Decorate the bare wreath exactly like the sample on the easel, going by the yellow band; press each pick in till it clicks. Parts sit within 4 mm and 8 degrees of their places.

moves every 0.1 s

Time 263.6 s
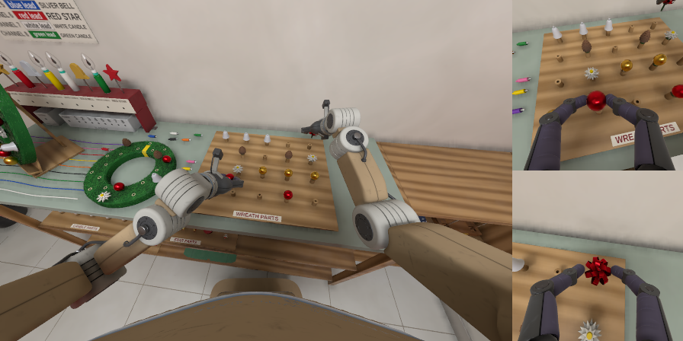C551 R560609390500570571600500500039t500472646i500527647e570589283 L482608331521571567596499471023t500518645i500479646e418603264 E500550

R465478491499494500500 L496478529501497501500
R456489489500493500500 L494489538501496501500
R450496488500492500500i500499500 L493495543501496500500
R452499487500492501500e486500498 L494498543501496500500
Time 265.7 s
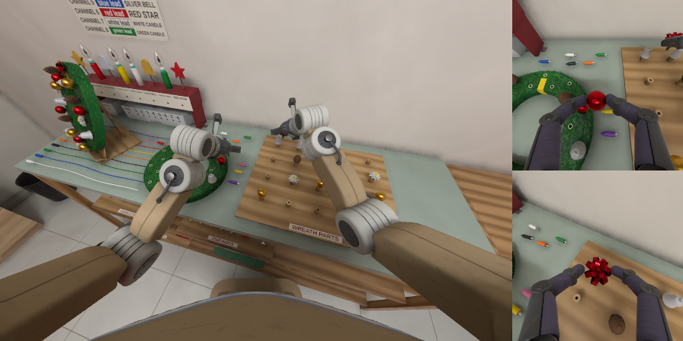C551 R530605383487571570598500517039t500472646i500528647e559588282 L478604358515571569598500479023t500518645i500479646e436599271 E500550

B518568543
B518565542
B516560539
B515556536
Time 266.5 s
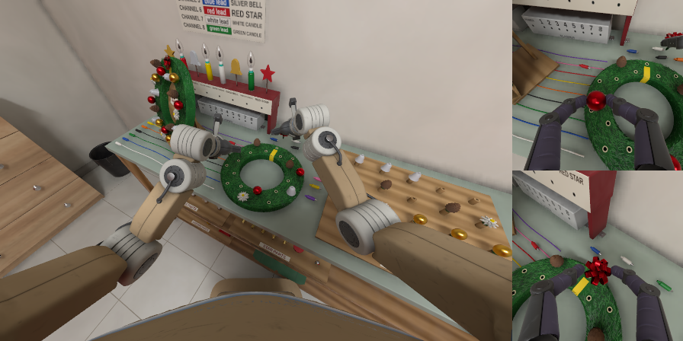C551 R530605382488571570598500517039t500472646i500528647e561589282 L479604358515571569598500479023t500518645i500479646e438599271 E500550

B502508505
hold
hold
hold
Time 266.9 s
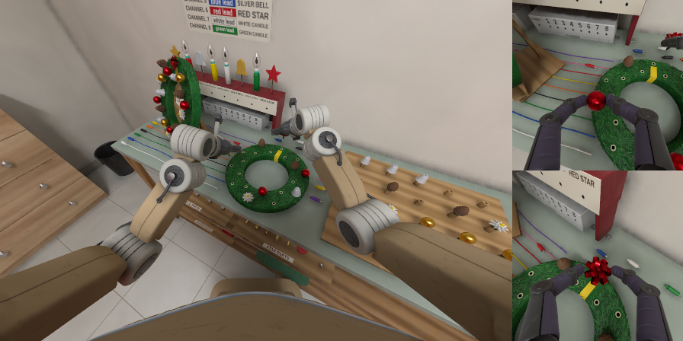C551 R530605383488571570598500517039t500472646i500528647e560589282 L478604358515571569598500479023t500518645i500479646e436599272 E500550

hold
hold
hold
R501507499 L501507500
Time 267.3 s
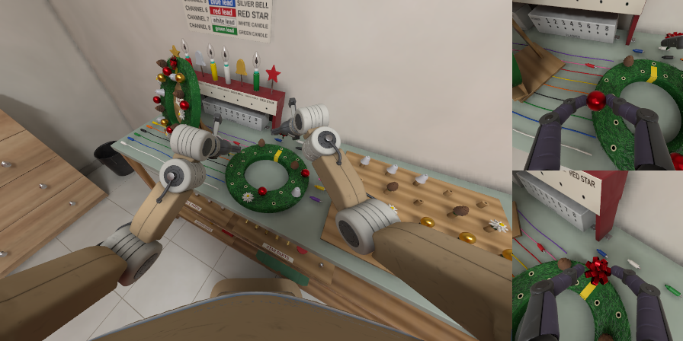C551 R530605383488571570598500517039t500472646i500528647e560588282 L478604358515571569598500479023t500518645i500479646e437599271 E500550

R501516500 L502515501500501500500
R501522500 L502521501
R500522500 L501523500
R500520499 L500521499
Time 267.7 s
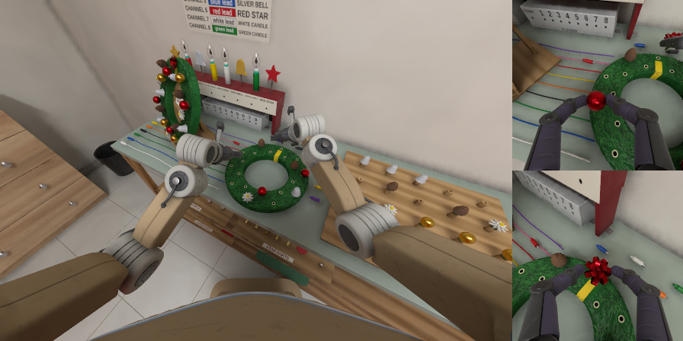C551 R530614383488571570598500517039t500472646i500528647e560590280 L478612359515571569598500478023t500518645i500479646e437602268 E500550

R500517498 L500517499
R501509498 L500509499
R501502499
hold
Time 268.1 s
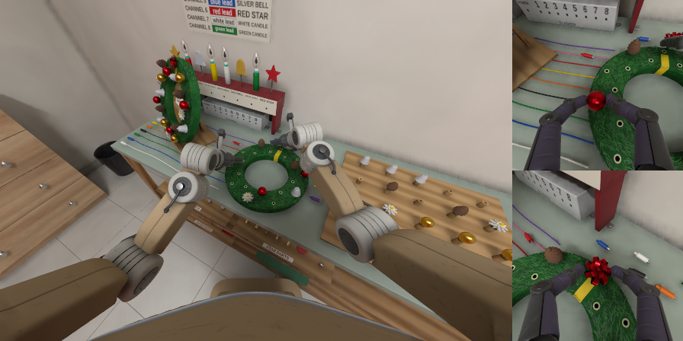C551 R530619383488571570598500517039t500472646i500528647e560591279 L478617359515571569598500478023t500518645i500479646e438603266 E500550

hold
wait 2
R499498499 L499498499
R498499499
L499499499
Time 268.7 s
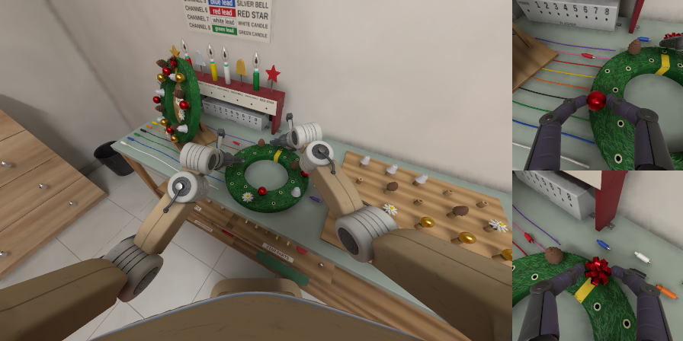C551 R530619383488571570598500517039t500472646i500528647e560591279 L478617359515571569598500478023t500518645i500479646e438603265 E500550

hold
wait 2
R501498498
R501499498 L501499498
R502501498 L501500498
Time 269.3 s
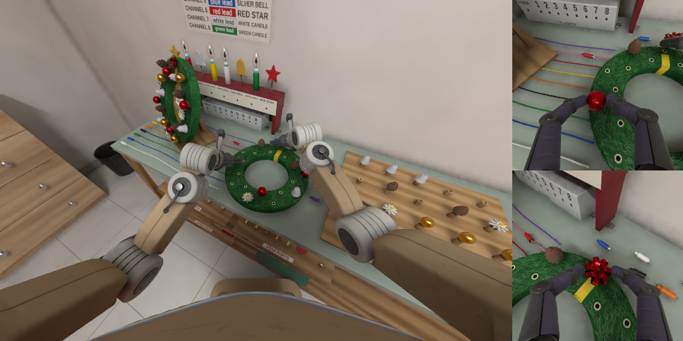C551 R530619383488571570598500517039t500472646i500528647e560591279 L478618359515571569598500478023t500518645i500479646e438603265 E500550

R501502499 L501501499
R501503499 L500502499
R500503499 L500502499
R500503498 L500502498
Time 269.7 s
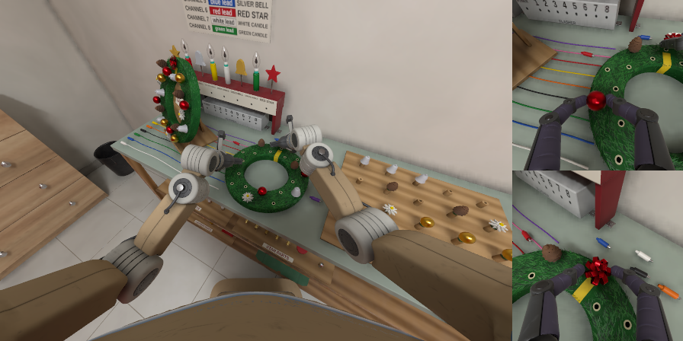C551 R530621383488571570598500517039t500472646i500528647e560592279 L478619359515571569598500478023t500518645i500479646e438603265 E500550

R500503498 L501502498
R500503499 L500501499
R500503499
R500503499
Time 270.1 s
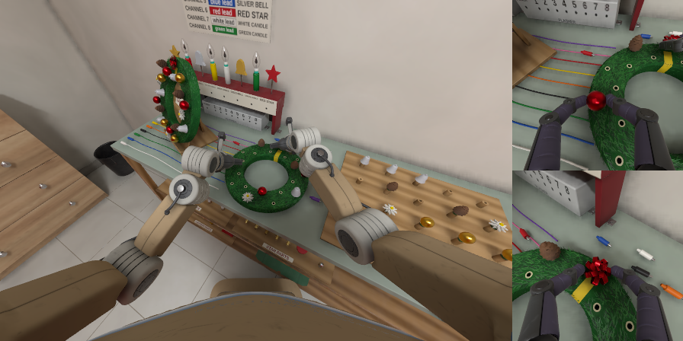C551 R530623383488571570598500517039t500472646i500528647e560592279 L478620359515571569598500478023t500518645i500479646e438603264 E500550

R500503498
R500502499
hold
hold
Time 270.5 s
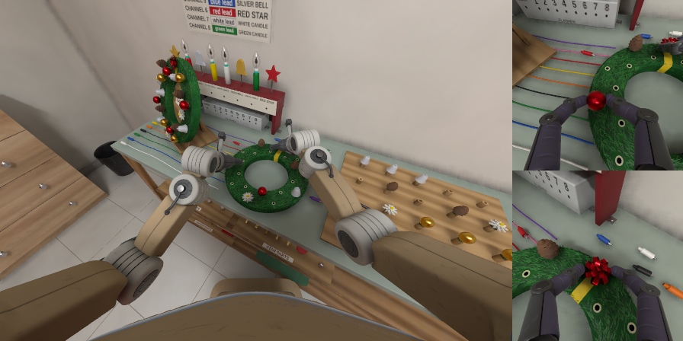C551 R530624383488571570598500517039t500472646i500528647e560592278 L478620359515571569598500478023t500518645i500479646e438604264 E500550

hold
L500501499
L500506499
L500510498
L500512499
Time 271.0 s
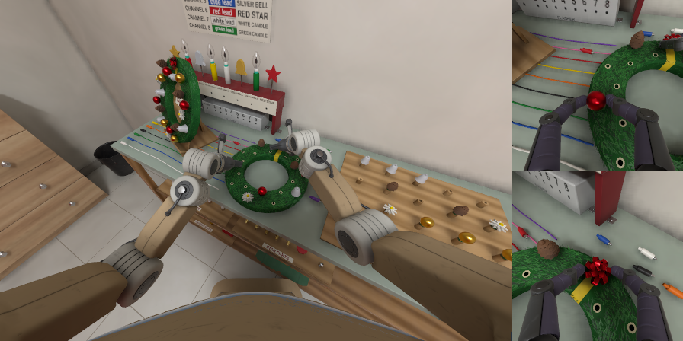C551 R530624383488571570598500517039t500472646i500528647e560592278 L478622359515571569598500478023t500519645i500479646e438604263 E500550

L500511499
L500511498
L500510499
Lt500468483i500546472
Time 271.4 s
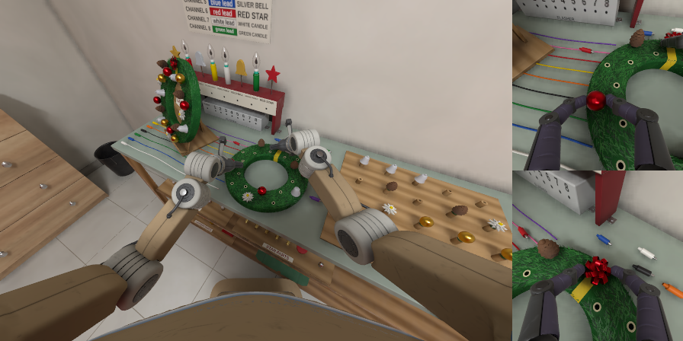C551 R530624384488570570598500517039t500472646i500528647e559592279 L479624360516569570598500478023t500518645i500479645e438605263 E500550

hold
L499508499
hold
hold
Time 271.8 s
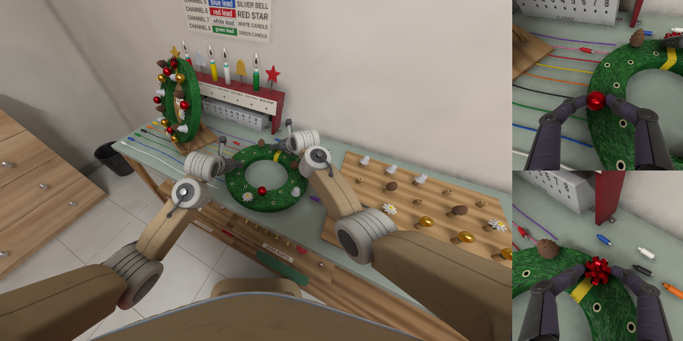C551 R530624384488571570598500517039t500472646i500528647e559592279 L478624360516570570598500478023t500518645i500479645e438605263 E500550

R500498499t500501500i500499500 L499505499t500483493i500526490
Rt500501500i500499500 L499502499t500501500i500501500
Rt500498500i500502500 Lt500502500i500498500
R500497499t500495500i500505500 L500501499t500503500i500496500
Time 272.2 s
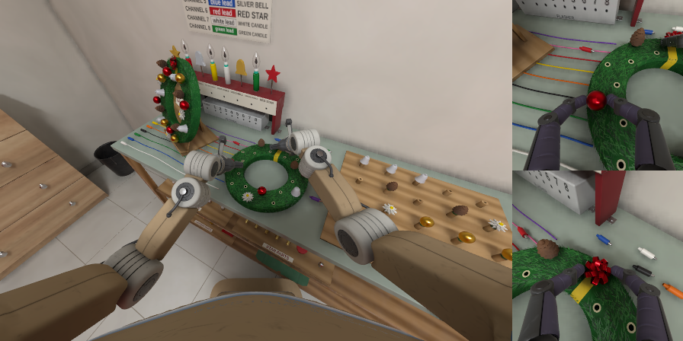C551 R530624384488571570598500517040t500472646i500528647e559592279 L478624359515571569598500478027t500521645i500477646e438604263 E500550

R500492498t500492500i500508500 L500493499t500503500i500496500
R500487498t500494500i500506500 L500484498
R500486498t500497500i500503500 L500477498i500499500
R500487499 L500475499t500503500
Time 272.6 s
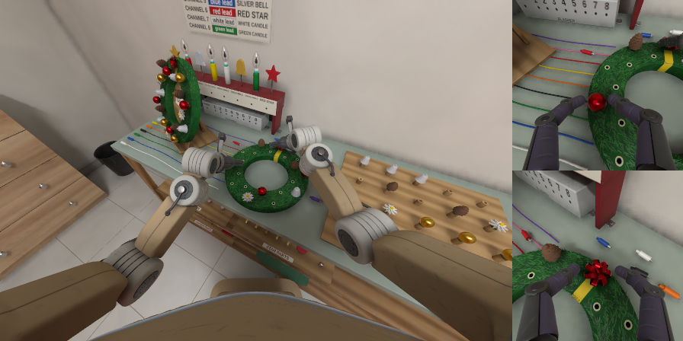C551 R530620383488570570598500517054t500464646i500535647e560592279 L478619359515571569598500478033t500524645i500474646e438603264 E500550

L500478499t500503501i500499501
R500496499 L500483499t500503501
L500490499
L500495499t500501500
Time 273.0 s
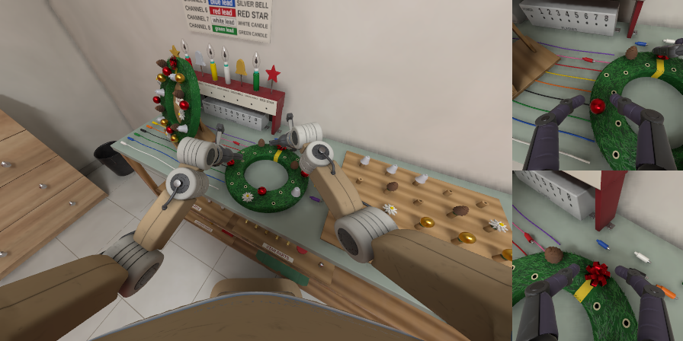C551 R530619383488571570598500517054t500464646i500535647e559591279 L478613359515571569598500478038t500527646i500473647e438602267 E500550

Lt500501500
L500498499
Rt500505500i500495500
hold
Rt500505500i500495500
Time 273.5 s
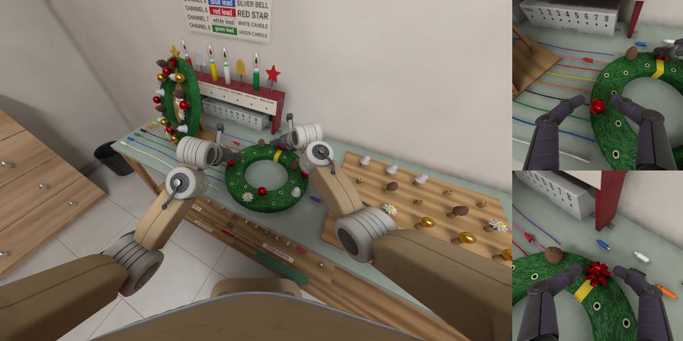C551 R530619383488571570598500517046t500469646i500531647e560591279 L478612359515571569598500478038t500528646i500473647e438602267 E500550

Rt500505500i500494500
Rt500505500i500494500
Rt500505500i500494500
Rt500505500i500494500
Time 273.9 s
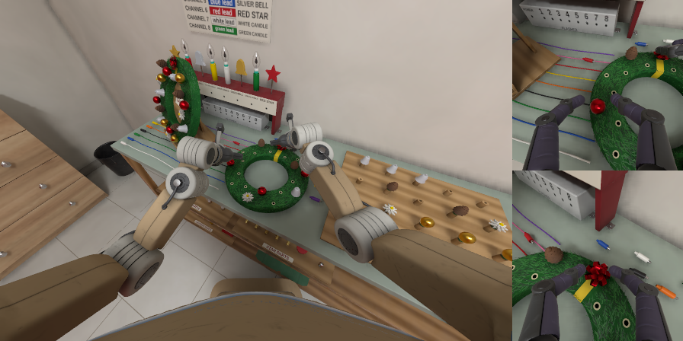C551 R530619383488571570598500517033t500475646i500525647e560591279 L478612359515571569598500478038t500528646i500473647e438602267 E500550

Rt500505500i500494500
Rt500505500i500494500
Rt500505500i500494500
Rt500505500i500494500
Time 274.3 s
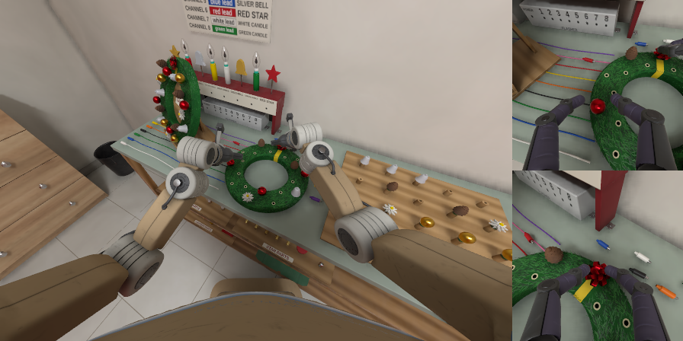C551 R530619383488571570598500517020t500481646i500518647e560591279 L478612359515571569598500478038t500528646i500473647e438602267 E500550

Rt500505500i500494500
Rt500505500i500494500
Rt500505500i500494500
Rt500505500i500494500
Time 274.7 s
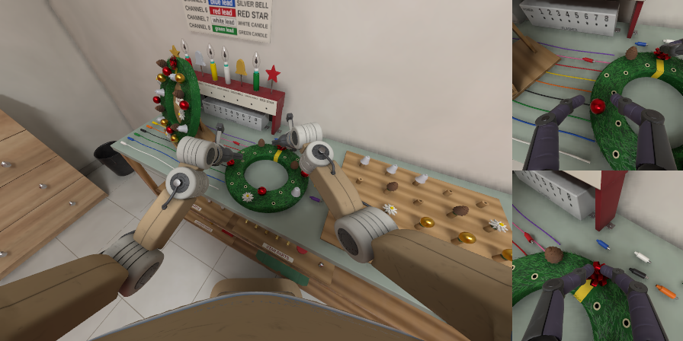C551 R530619383488571570598500517007t500487646i500511647e560591279 L478612359515571569598500478038t500528646i500473647e438602267 E500550

Rt500505500i500494500
Rt500505500i500494500
Rt500505500
Rt500504498i500494497
R501501499t500515493i500478488
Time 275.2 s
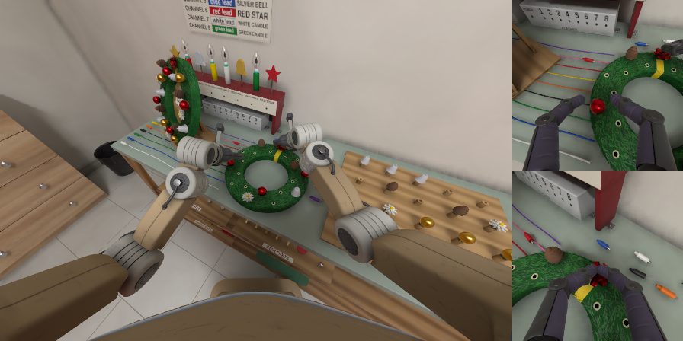C551 R530619383488571570598500517000t500492646i500506647e560591279 L478612359515571569598500478038t500528646i500473647e438602267 E500550

R501503499t500510496i500485493
R500504499t500503499i500494498
R500503499i500495498
R500506499t500514492i500478487
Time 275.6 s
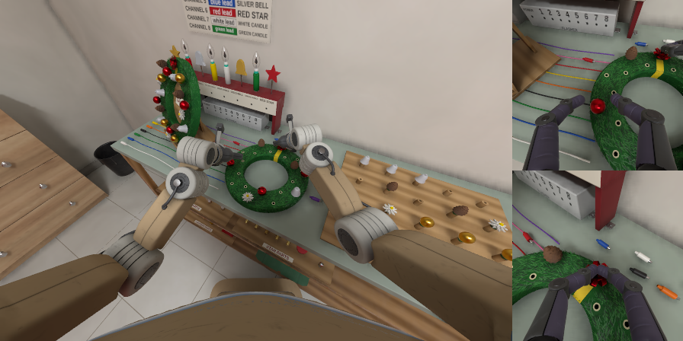C551 R530620384487570570598500517000t500493646i500505647e559592279 L478612359515571569598500478038t500528646i500473647e438602268 E500550

R500508499t500526483i500463472
R500510498t500532478i500455462
R501511498i500456463
R501513497
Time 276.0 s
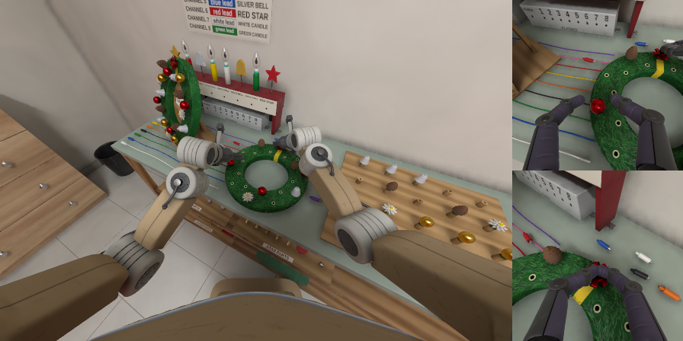C551 R530620384487569571598500517000t500495645i500504646e559592279 L478613360515571569598500478038t500528646i500473647e438602268 E500550

R500499499500500500500
R501498499498500500500
hold
R500499498
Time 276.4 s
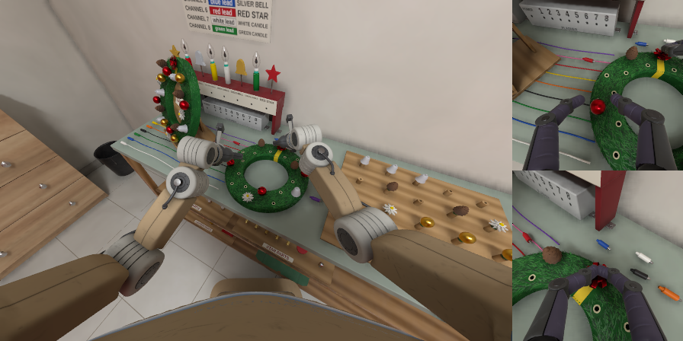C551 R530620384487570570598501517000t500495645i500504646e559591279 L478613359515571569598500478038t500528646i500473647e438602267 E500550

hold
hold
R500499498t500529480i500457464
R500499497499500499500t500517489i500470479
Rt500491499i500502496
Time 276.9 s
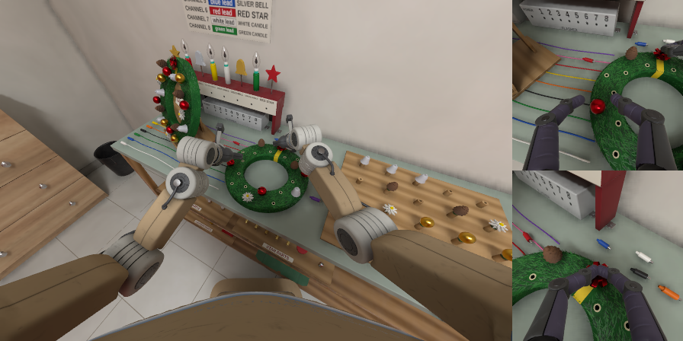C551 R530620383487570570598500517000t500495645i500504646e559592279 L478612359515571569598500478038t500528646i500473647e438602268 E500550

Rt500472502i500528501
R500498499t500473502i500531502
Rt500478502
Rt500492500i500513500
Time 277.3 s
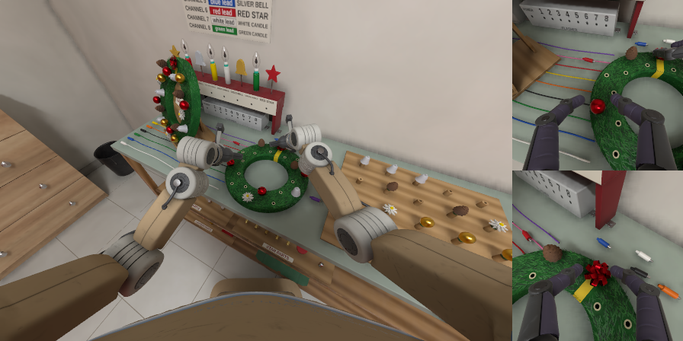C551 R530620383488571569598500517046t500467646i500530647e559591279 L478612359515571569598500478038t500528646i500473647e438602267 E500550

hold
hold
hold
R501496499 L501498498
R501488499 L503498492500501500500
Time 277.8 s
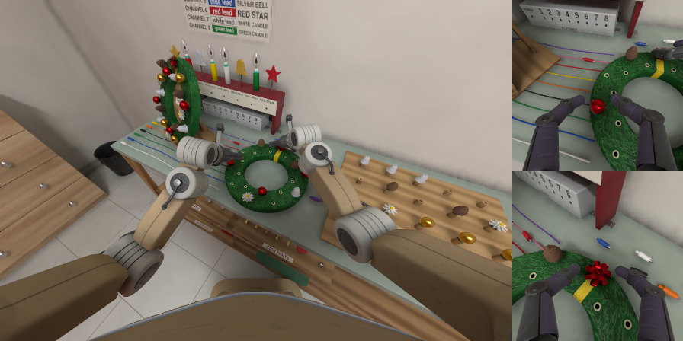C551 R530620383488571569598500517054t500465646i500535646e559591279 L478612359515571569598500478038t500528646i500473647e438602267 E500550

R502478500 L506498484
R512475502500501500500 L509497477500502500500
R523478505500502500500 L511497473500503500500
R527488507500503500500 L510498476
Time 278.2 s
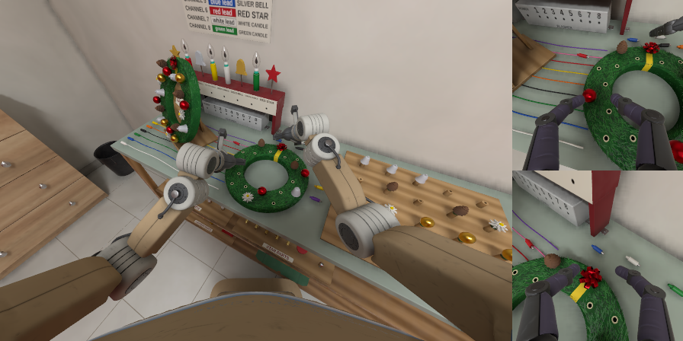C551 R535612385489571570599500516054t500465646i500535646e561590281 L482612351517570569597500476038t500528646i500473647e433603266 E500550

R522495506500503500500 L508498482500502500500
R513498503 L505498490
R505498500
hold
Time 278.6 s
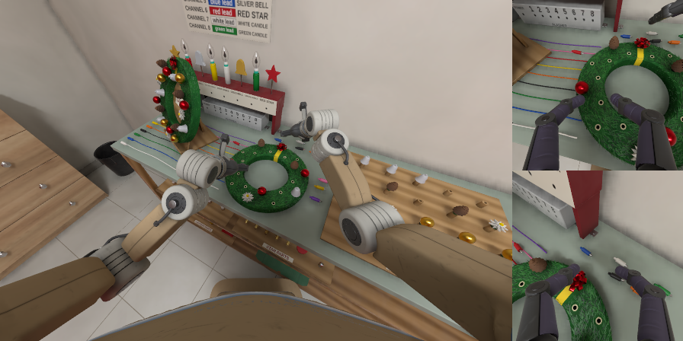C551 R541611386490571570599500514054t500465646i500535646e562589282 L484612346518570569597500474038t500528646i500473647e430603266 E500550

hold
hold
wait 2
L501498498
hold
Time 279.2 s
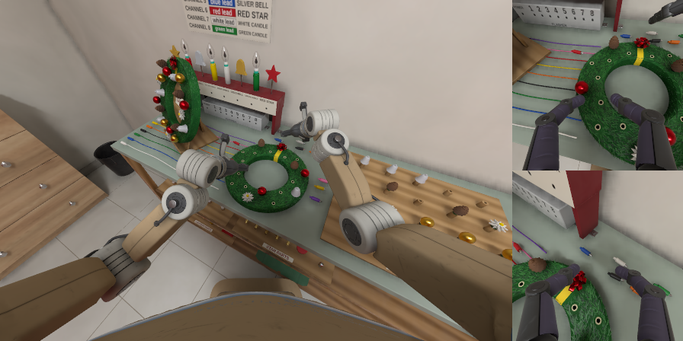C551 R541611386490571570599500514054t500465646i500535646e562589282 L484612346519571568597500474038t500528646i500473647e431603266 E500550

hold
hold
B499498499
B496490495
B492480489
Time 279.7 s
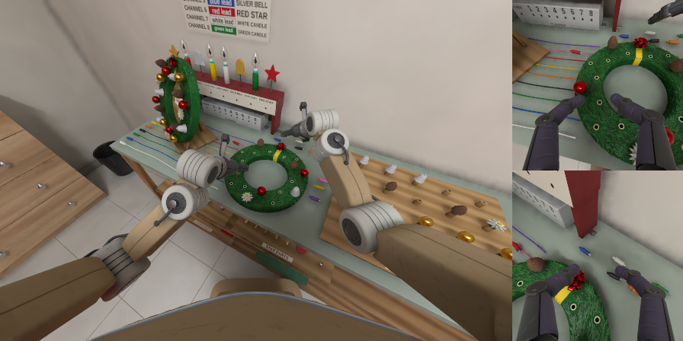C551 R541611386491571570599500514054t500465646i500535646e563589282 L484612346519571568597499474038t500528646i500473647e432603266 E500550

R503499498500500500500 B487469482
B483461477
R501498498 B479452473
B477447470
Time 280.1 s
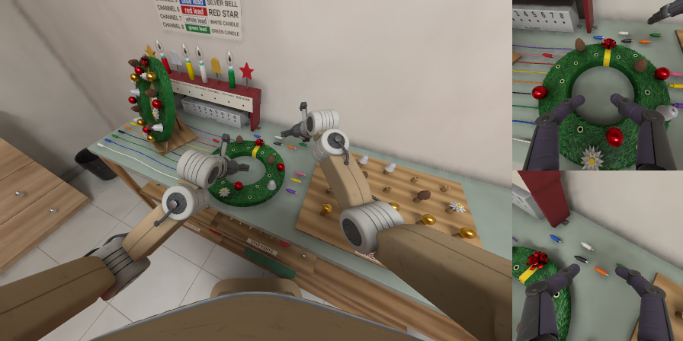C551 R541611386491571570599499514054t500465646i500535646e563589282 L484612346519571568597500474038t500528646i500473647e431603266 E500550

L501499499 B475444468
B474442466
B474442466
B476445468
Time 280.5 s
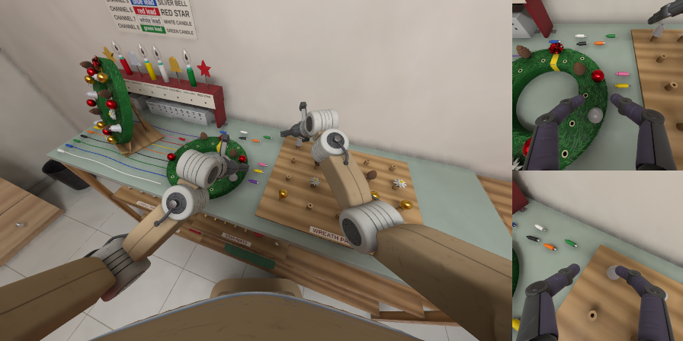C551 R540611386491571570599500514054t500465646i500535646e562589282 L484612346518571568597500474038t500528646i500473647e430603266 E500550

B478449471
B482457476
B485466481
B489475486
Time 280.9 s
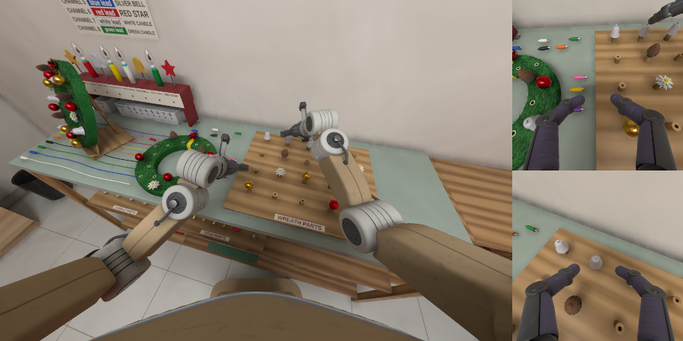C551 R540611387490571570599500514054t500465646i500535646e561589283 L483612347518571568597500474038t500528646i500473647e430603266 E500550

B494486492
hold
hold
hold
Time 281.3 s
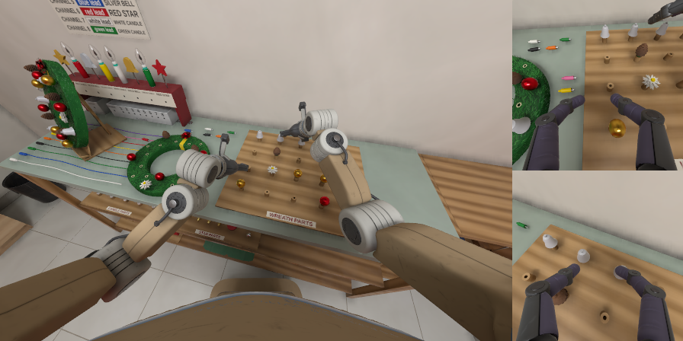C551 R540611387491571570599500514054t500465646i500535646e562589282 L484612347519571568597500474038t500528646i500473647e431603266 E500550

hold
hold
hold
hold
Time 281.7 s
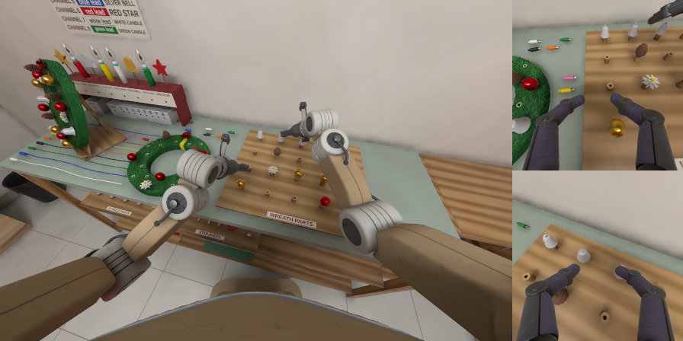C551 R540611386491571570599500514054t500465646i500535646e562589282 L484612346519571568597500474038t500528646i500473647e430603266 E500550

R508501502500502500500t500505500i500495500 L503501491500501500500t500503500i500497500
R517504506500503500500 L507504482500502500500
R526507510501505500500t500505500 L511506475500502500500
R528510511501506500500t500501500i500499500 L512509473500503500500
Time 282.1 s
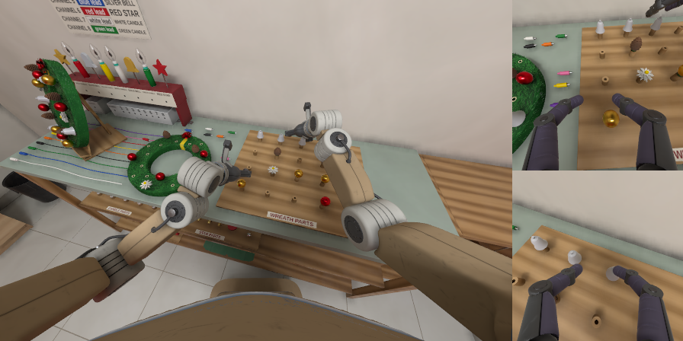C551 R547613389493571570600500510045t500469646i500531646e564588283 L487614341520571568596500472044t500530646i500470647e426602266 E500550

R522515508t500507498i500490498 L509514478
R513519504t500502500i500497500 L506518486
R505520500501501500500t500507498i500491498 L503519493
R501517499t500498501i500502501 L502516496
